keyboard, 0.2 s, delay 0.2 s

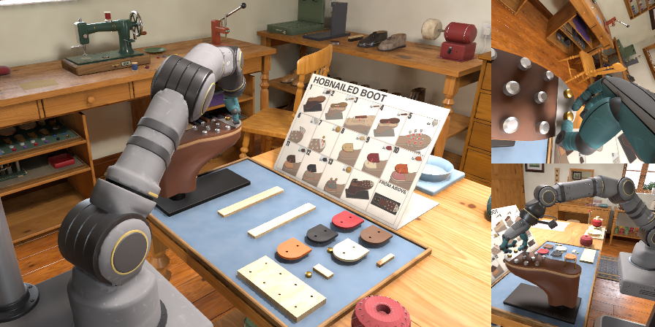R -26 425 1133, 21 98 2, -8 0 100, 10, tips 15 24 91, 14 55 91, 6 36 62. Base. Camera 609, 0 43 90, 100 1 0

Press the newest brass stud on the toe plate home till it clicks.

> r2 j2 x1
